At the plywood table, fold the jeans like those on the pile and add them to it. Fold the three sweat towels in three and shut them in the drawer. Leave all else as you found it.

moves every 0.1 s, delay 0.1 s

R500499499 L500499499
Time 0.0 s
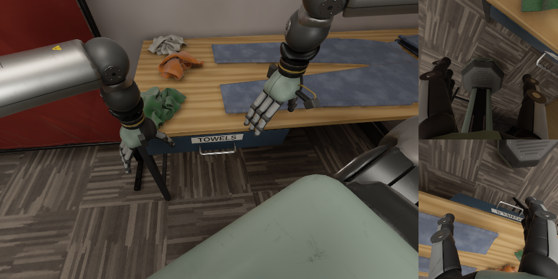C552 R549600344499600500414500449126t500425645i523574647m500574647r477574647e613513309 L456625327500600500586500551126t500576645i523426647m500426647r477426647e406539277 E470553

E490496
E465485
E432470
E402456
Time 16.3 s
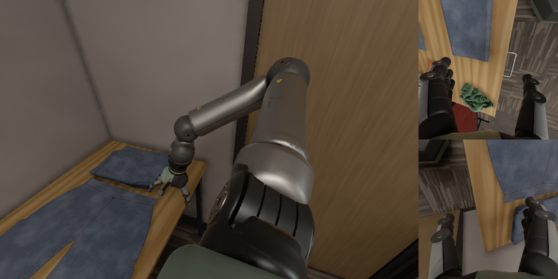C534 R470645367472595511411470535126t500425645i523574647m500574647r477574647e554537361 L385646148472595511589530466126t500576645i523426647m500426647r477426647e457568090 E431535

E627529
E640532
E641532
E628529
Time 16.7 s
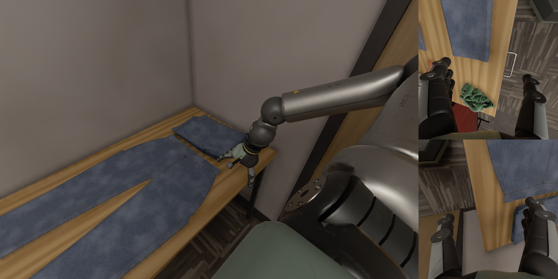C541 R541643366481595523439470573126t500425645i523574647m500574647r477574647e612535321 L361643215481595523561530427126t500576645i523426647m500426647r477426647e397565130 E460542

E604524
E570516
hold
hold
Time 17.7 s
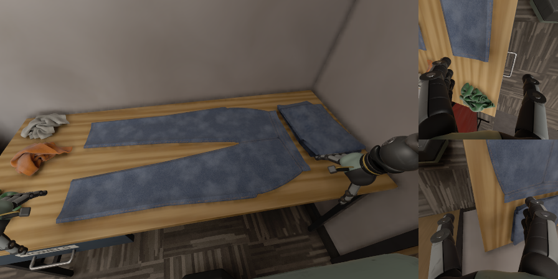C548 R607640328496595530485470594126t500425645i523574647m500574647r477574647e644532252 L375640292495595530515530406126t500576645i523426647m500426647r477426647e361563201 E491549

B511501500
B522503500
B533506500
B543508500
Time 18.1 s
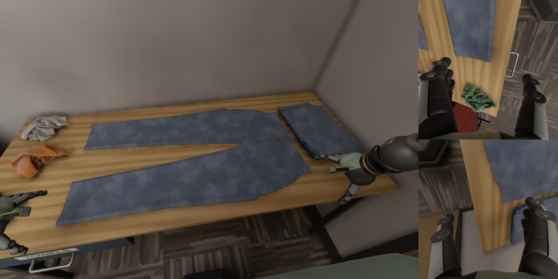C548 R607640329495595530486470594126t500425645i523574647m500574647r477574647e644532255 L374640293495595530515531406126t500576645i523426647m500426647r477426647e360563203 E491549

B551509501
B556509501
B558509500
B558510500
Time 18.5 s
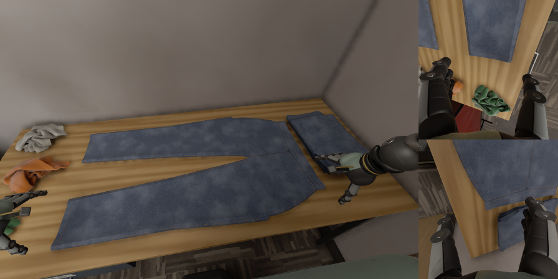C548 R607640328496595530485470594126t500425645i523574647m500574647r477574647e645532253 L375640292496595530515530406126t500576645i523426647m500426647r477426647e361562201 E491549

B554509501
B549508501
B543507500
B532506500
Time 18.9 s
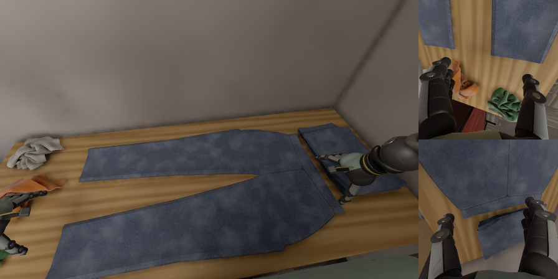C548 R607640328496595529485470594126t500425645i523574647m500574647r477574647e645532252 L375640292496595529515530406126t500576645i523426647m500426647r477426647e361563200 E491549

B522504500
B511502500
hold
hold
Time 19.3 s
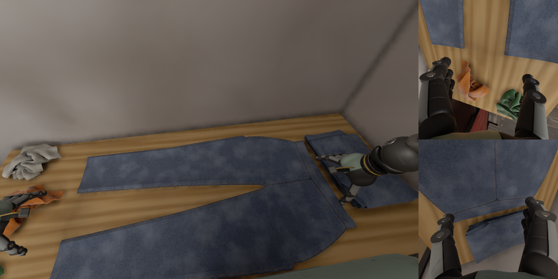C548 R607640327496596529485470594126t500425645i523574647m500574647r477574647e645531250 L375640291496595529515530406126t500576645i523426647m500426647r477426647e362563198 E491549

hold
hold
hold
hold
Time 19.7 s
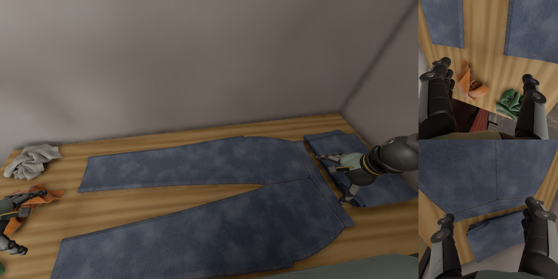C548 R607640328496595530486470594126t500425645i523574647m500574647r477574647e644532253 L374640292495595530515530406126t500576645i523426647m500426647r477426647e361563201 E491549

hold
hold
R500500498 L500500499
R500506499e500508501 L500506500e500506501
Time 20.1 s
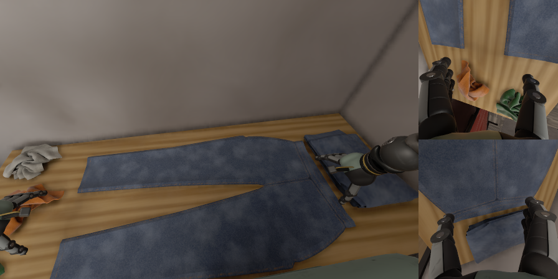C548 R607640328496595530486470594126t500425645i523574647m500574647r477574647e644532252 L375640292496595530515530406126t500576645i523426647m500426647r477426647e361563200 E491549

R500515500e500516501 L500514499e500515501
R500521500e500522501 L500521499e500520500
R500523499e500523501 L501524499e500521501
R500523499e500523501 L500523499e500521501
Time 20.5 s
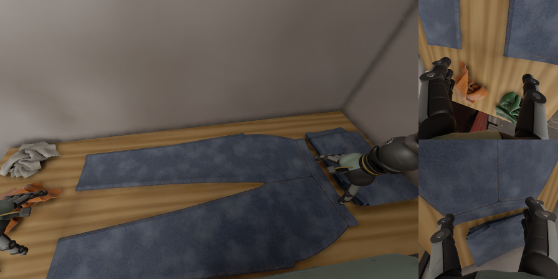C548 R607641328496595529486470594126t500425645i523574647m500574647r477574647e645533253 L375641292496595530515530406126t500576645i523426647m500426647r477426647e361562201 E491549

R501520499e500522500 L500520499e500522500
R501513499e500516498 L500513499e500519500
hold
hold
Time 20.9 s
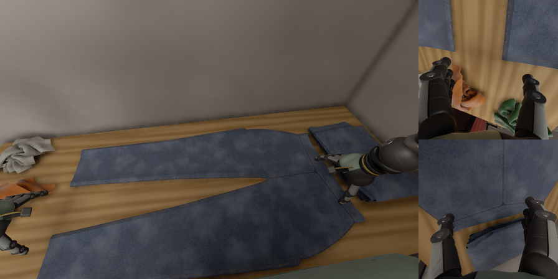C548 R607640328496595530486470594126t500425645i523574647m500574647r477574647e645532252 L375641292495595530515530406126t500576645i523426647m500426647r477426647e361563201 E491549

R500499499
hold
hold
R500501505499500500500t500502500i500498500m500498500r500498500 L500501506499500500500t500497500i500503500m500503500r500503500
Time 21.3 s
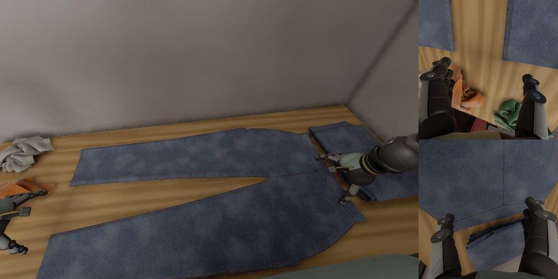C548 R607640328496595530485470594126t500425645i523574647m500574647r477574647e644532253 L375641292495595530515530406126t500576645i523426647m500426647r477426647e361563201 E491549

R499502512498500500500t500506500i500494500m500494500r500494500 L500501514498500500500t500494500i500506500m500506500r500506500
R498503520497500499500t500509500i500491500m500491500r500491500 L501502523497500500500t500491500i500509500m500509500r500509500
R497503525497500499500t500510500i500490500m500490500r500490500 L501503529497500499500t500490500i500510500m500510500r500510500
R498504526497500499500t500510500i500490500m500490500r500490500 L500504532497500499500t500490500i500510500m500510500r500510500
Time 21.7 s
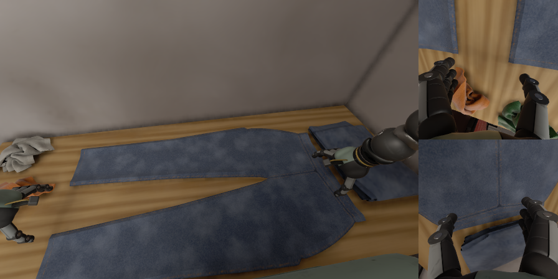C548 R606641335496596526485473595116t500432645i523566647m500566647r477566647e646540257 L375642300496596526515527405117t500568645i523434647m500434647r477434647e359559210 E491549

R498504526497500499500t500508500i500490500m500490500r500490500 L500504532497500500500t500492500i500510500m500510500r500510500
R498503525497500499500t500506499i500489499m500489499r500489499 L500503531497500500500t500494500i500511500m500511500r500511500
R497503524497500499500t500506499i500489499m500489499r500489499 L500503530497500499500t500494500i500511500m500511500r500511500
R497503523496500499500t500506500i500489500m500489500r500489500e486530530 L501502528497500499500t500493500i500511500m500511500r500511500
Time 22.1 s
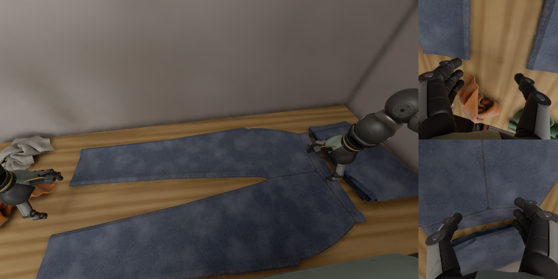C548 R605643346496598521485478597094t500441645i523553647m500553647r477553647e644563266 L374644314497598521515521403095t500559646i523447647m500447647r477447647e357554229 E491549

R497503521497500499500t500508499i500489500m500489500r500489500e488508529 L500502526497500500500t500492500i500511500m500511500r500511500e505491537
R498502521498500499500t500509499i500489500m500489500r500489500e489498527 L499503525497500500500t500492499i500511500m500511500r500511500e507491536
R497504522497500499500t500510500i500489500m500489500r500489500e487497529 L500503528497500500500t500491499i500511500m500511500r500511500e510492539
R498503525497500499500t500510500i500495500m500495500r500495500e485497530 L500504530497500499500t500490500i500505500m500505500r500505500
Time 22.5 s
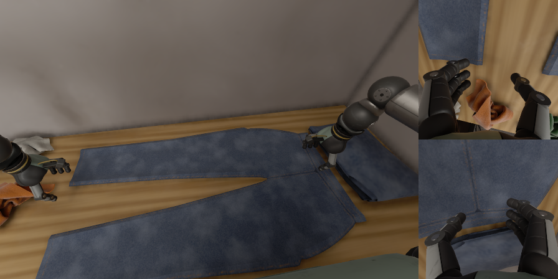C548 R604645356497599516485484598073t500449645i523540646m500540646r477540646e639570278 L374645326498599516515516402074t500551645i523460647m500460647r477460647e360550245 E491549

R498503526497500500500t500510500i500496500m500496500r500496500e483496531 L500504531497500499500t500490500i500504500m500504500r500504500
R498503526497500500500t500510500e481495532 L500503531497500500500t500490500
R497503525497500499500t500502500e479496531 L500503531497500500500t500499500i500501500m500501500r500501500
R497503525497500499500t500512498i500492499m500492499r500492499e477495531 L500503530496500500500t500493499i500506499m500506499r500506499
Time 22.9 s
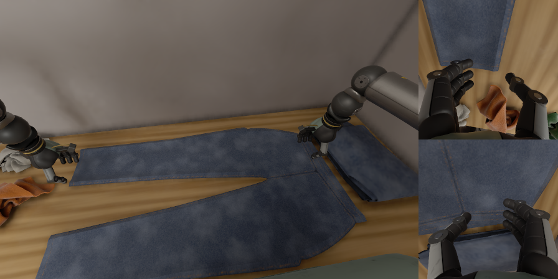C548 R603647367498599510485489598058t500459645i523535646m500535646r477535646e632567291 L374647340499599511515511402059t500541645i523465647m500465647r477465647e366548262 E491549

R497503525497500499500t500502500i500499500m500499500r500499500e474496532 L500503530496500500500t500499500i500501500m500501500r500501500
R498503526497500499500t500504500i500499500m500499500r500499500e471498531 L500504531497500500500t500496500
R497503526497500499500t500500501i500503501m500503501r500503501e467497532 L500504532497500499500t500497500
R497503524497501499500e465495530 L500504529497500499500i500499500m500499500r500499500
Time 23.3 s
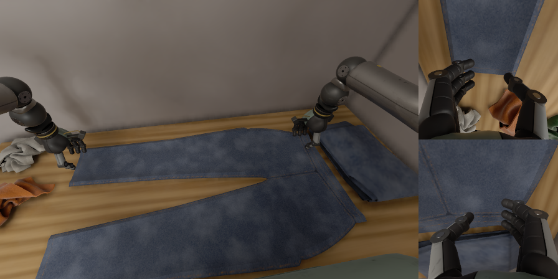C548 R602649379499600504484495599051t500464645i523532646m500532646r477532646e621566304 L374649354499600504515504401054t500538645i523466647m500466647r477466647e377549279 E491549

R497502520497500499500e464494528 L500503525497500500500
R498501516498500499500i500501500m500501500r500501500e467494523 L500502519
R499501512e473496519 L500501514499500500500
R499499507500500500500 L500499508
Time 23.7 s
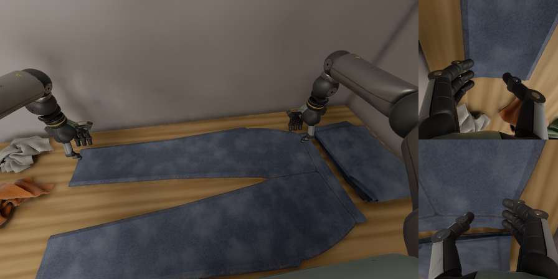C548 R601650387500600500485500599052t500464645i523534647m500534647r477534647e607563315 L374651364500600500515500401053t500536645i523466647m500466647r477466647e393554294 E491549

L502498503
R500499498
hold
L499499497
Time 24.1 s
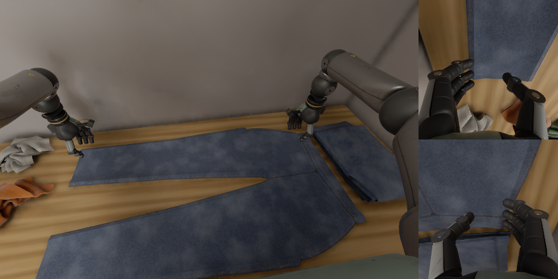C548 R601651389499600500485500599053t500464645i523534647m500534647r477534647e603563317 L374651367500600500515500401053t500536645i523466647m500466647r477466647e400557298 E491549

hold
hold
hold
hold
R499498497 L501499495
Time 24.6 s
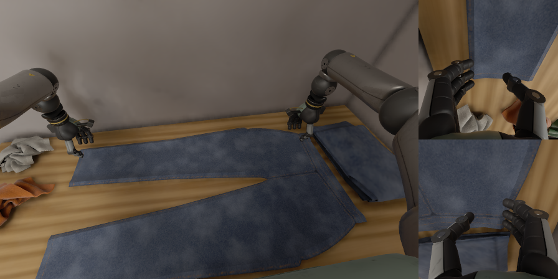C548 R601651389500600500485500599053t500464645i523534647m500534647r477534647e603563317 L374651367500600500515500401053t500536645i523466647m500466647r477466647e400557298 E491549

hold
hold
R499499498
hold
hold
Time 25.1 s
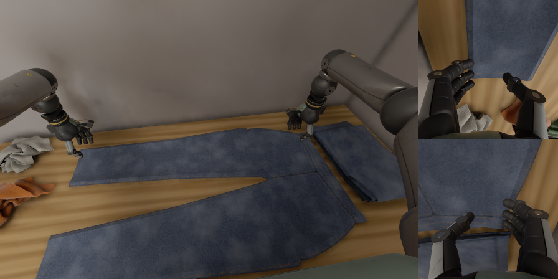C548 R601651389500600500485500599053t500464645i523534647m500534647r477534647e604563317 L374651366500600500515500401053t500536645i523466647m500466647r477466647e399557298 E491549

R500503498 L499503497
R500509499 L498509498
R500512500 L497513498
R501513501500500499500e486504508 L496513499
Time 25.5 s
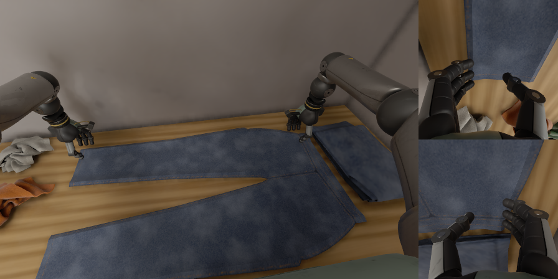C548 R601654389499600500485500599053t500464645i523534647m500534647r477534647e603564318 L373654367500600500515500401053t500536645i523466647m500466647r477466647e400559299 E491549

R501512500e487502508 L497512498
R500510500e488504507 L497511498
R501512499e487507506 L497512497
R501512500e485509506 L498512498
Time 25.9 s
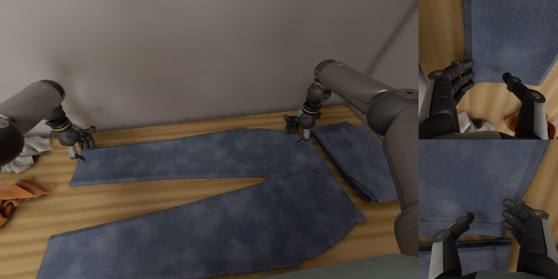C548 R601659390500600500485500599053t500464645i523534647m500534647r477534647e599565319 L371659367500600500515500401053t500536645i523466647m500466647r477466647e405565301 E491549

R500507500e487505506 L499507498
hold
hold
hold
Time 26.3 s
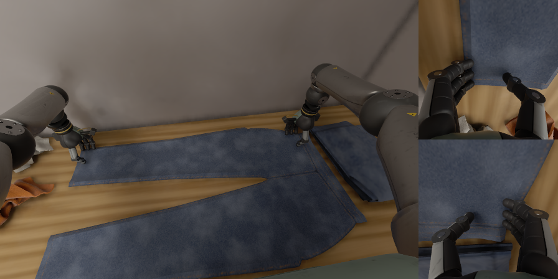C548 R601662390500600500484500599053t500464645i523534647m500534647r477534647e597566320 L371662367500600500515500401053t500536645i523466647m500466647r477466647e407569301 E491549

R500499497 L501499497
hold
hold
R499500497
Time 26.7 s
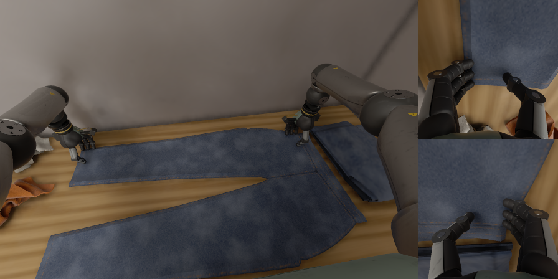C548 R602662391500600500485500599053t500464645i523534647m500534647r477534647e597566320 L370662367500600500515500401053t500536645i523466647m500466647r477466647e407569301 E491549

hold
hold
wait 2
R500500498 L501500496
L501502496
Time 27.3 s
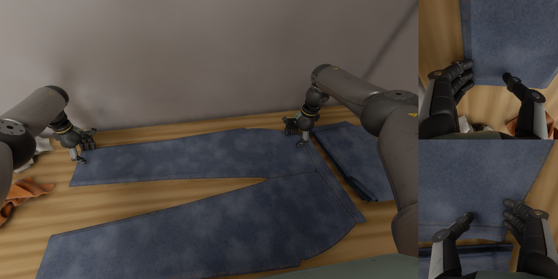C548 R601662390500600500485500599053t500464645i523534647m500534647r477534647e597566320 L371662367500600500515500401053t500536645i523466647m500466647r477466647e407569301 E491549

R499500497 L501503497
R499500497 L501502497
R500501497 L501502496
L501502496
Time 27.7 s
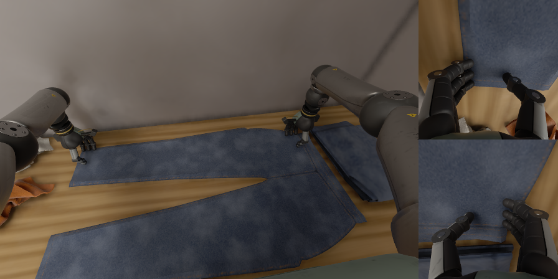C548 R602663390500600500485500599053t500464645i523534647m500534647r477534647e597567320 L371664367500600500515500401053t500536645i523466647m500466647r477466647e407570301 E491549

R499500498 L501503497
R499500498
R499501498 L501502496
Li500499500m500499500r500499500
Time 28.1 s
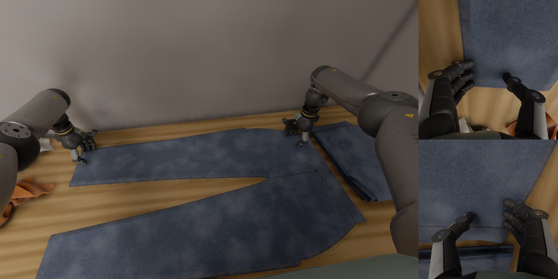C548 R601664391500600500485500599053t500464645i523534647m500534647r477534647e596567321 L370664368500600500515500401052t500536645i523466646m500466646r477466646e408571302 E491549

R499500498
R499500498
hold
Lm500498500r500498500
Lr500498501
Lt500499500i500498501m500498501
R499500497t500503500i500497500m500497500r500497500 L501503496t500497500i500502500m500502500r500502500
R499501497t500505500i500495500m500495500r500495500 Lt500495500i500505500m500504500r500505500
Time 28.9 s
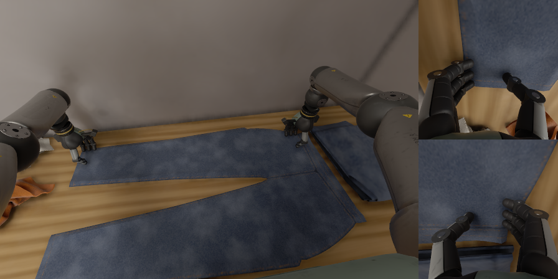C548 R601664391500600500484500599052t500464645i523534647m500534647r477534647e596568321 L370664368500600500515500401053t500536645i523466647m500466646r477466646e408571302 E491549

Rt500505500r500495500 L501502496m500505500
Rt500505500i500495500m500495500r500495500 Lt500495500i500505500r500504500
Rt500506500i500495500m500495500r500495500 Lt500495500i500505500m500504500r500504500
R500501497t500506500i500495500m500495500r500495500 Lt500495500i500505500m500504500r500504500
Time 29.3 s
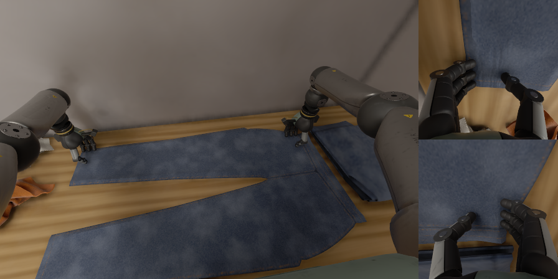C548 R601664391500600501485499599044t500468645i523530647m500530647r477530647e596568321 L370664368500600501515501401045t500533645i523470646m500470646r477470646e408571301 E491549

Rt500506500i500495500m500495500r500495500 L501503495t500495500i500505500m500504500r500504500
Rt500506500i500495500m500495500r500495500 Lt500495500i500505500m500504500r500504500
Rt500506499i500495500m500495500r500494500 Lt500495499i500505500m500504500r500504500
R499502497t500507499i500495500m500495500r500494500 L501502496t500494499i500505500m500504500r500504500
